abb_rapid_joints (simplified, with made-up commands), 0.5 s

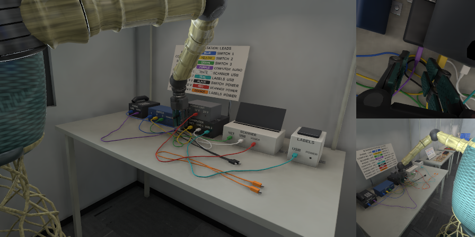R joints 107 20 45 91 -79 -47 59, 823 -61 834, 14 2 -99, 7 -100 -1, 36. Torso joints 683. Base. Camera -67 -806 1188, 73 62 -27, 66 -75 4
MoveAbsJ [106.6,19.7,44.8,90.5,-79.0,-47.4,59.4], v10, fine, tool0;
g_MoveTo 36.1;
Set_torso [682.9];
Set_base [0.0,0.0,0.0];

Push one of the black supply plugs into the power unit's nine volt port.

MoveAbsJ [115.2,24.4,44.5,99.6,-77.2,-50.7,66.9], v200, fine, tool0;
Set_torso [683.8];
